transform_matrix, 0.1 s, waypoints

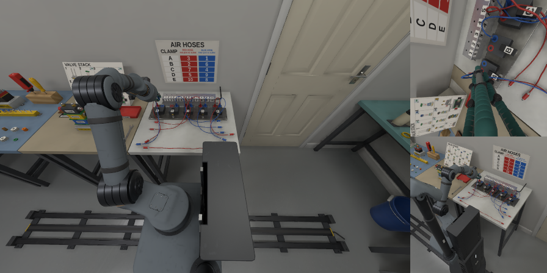R 253 -639 1009, 0 -69 -72, -88 34 -32, 15. Base. Head -89 52. Camera -59 94 1547, 1 -62 -79, -100 -1 0
matrix: -0.469 -0.883 0.002 0.253 -0.641 0.338 -0.689 -0.639 0.608 -0.325 -0.725 1.009; gripper: 0.015
base: 0.000 0.000 0.000
head: -1.560 0.908

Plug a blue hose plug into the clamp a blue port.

matrix: -0.448 -0.894 0.007 0.260 -0.651 0.321 -0.688 -0.679 0.612 -0.313 -0.726 0.960; gripper: 0.000
head: -1.559 0.908
